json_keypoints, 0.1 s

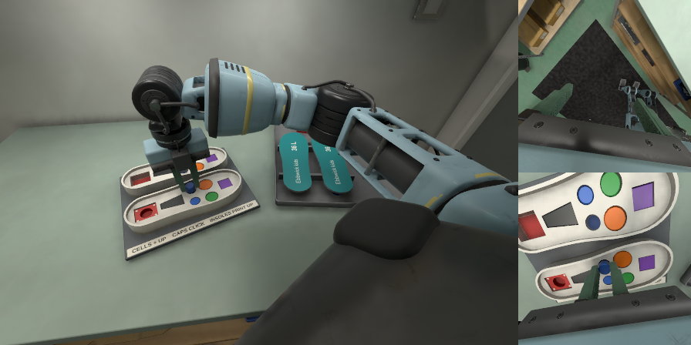R 550 -164 59, -1 0 -100, -26 -96 0, 20. L 359 480 320, 0 0 -100, 0 -100 0, 110. Base. Head -41 44. Camera 187 -55 422, 54 -48 -69, -66 -75 0
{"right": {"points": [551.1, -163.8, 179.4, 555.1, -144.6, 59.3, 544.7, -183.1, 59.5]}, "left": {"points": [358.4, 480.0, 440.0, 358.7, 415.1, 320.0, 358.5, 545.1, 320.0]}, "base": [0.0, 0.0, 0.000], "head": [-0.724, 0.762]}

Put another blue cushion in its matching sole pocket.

{"right": {"points": [551.3, -163.9, 175.0, 554.7, -147.0, 54.9, 545.4, -180.9, 55.0]}}
